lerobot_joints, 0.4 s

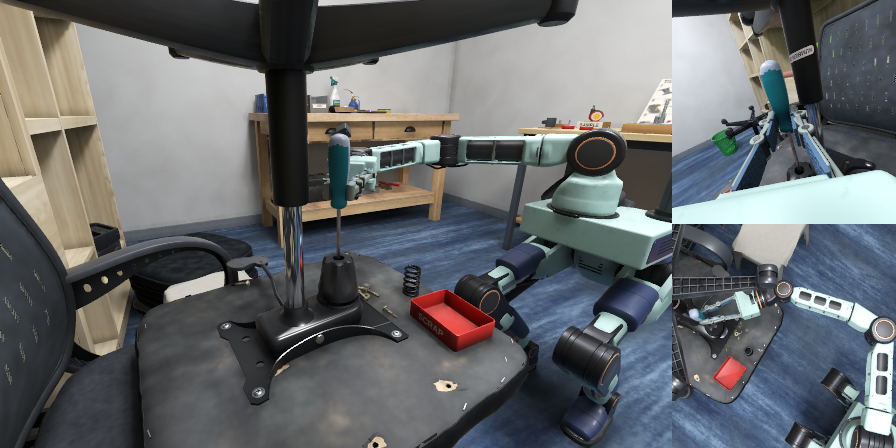R joints 70 93 89 86 -2 36 88, 704 -41 772, 61 79 0, 79 -61 1, 21. Torso joints 26. Base. Camera 942 390 886, -45 -83 -33, -88 47 0
{"j1.pos": 69.6, "j2.pos": 93.1, "j3.pos": 89.1, "j4.pos": 85.5, "j5.pos": -1.8, "j6.pos": 36.2, "j7.pos": 87.8, "grip.pos": 15, "t1.pos": 25.7, "forward.pos": 0.0, "left.pos": 0.0, "turn_left.pos": 0.0}

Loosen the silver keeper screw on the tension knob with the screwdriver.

{"j1.pos": 61.8, "j2.pos": 92.6, "j3.pos": 89.8, "j4.pos": 68.9, "j5.pos": -1.9, "j6.pos": 56.2, "j7.pos": 87.9, "grip.pos": 0, "t1.pos": 23.9, "forward.pos": -0.2, "left.pos": 0.1, "turn_left.pos": 0.0}
